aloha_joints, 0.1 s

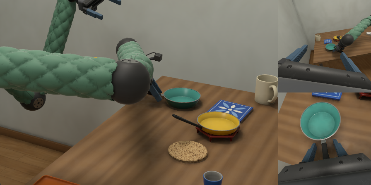R joints 86 24 -98 105 -129 87 101, 801 26 34, 52 -15 -84, -26 -96 0, 56. L joints 27 19 20 130 73 -91 145, 672 323 298, 67 -71 -23, -74 -59 -32, 110. Torso joints 579. Camera 364 -1482 729, 21 89 -40, 97 -23 0
[0.466, 0.335, 0.354, 2.272, 1.267, -1.593, 2.531, 1.00, 1.509, 0.418, -1.714, 1.838, -2.250, 1.519, 1.757, 0.51, 0.579]

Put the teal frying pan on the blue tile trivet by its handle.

[0.467, 0.336, 0.353, 2.272, 1.267, -1.593, 2.532, 1.00, 1.506, 0.416, -1.719, 1.834, -2.254, 1.513, 1.759, 0.51, 0.579]
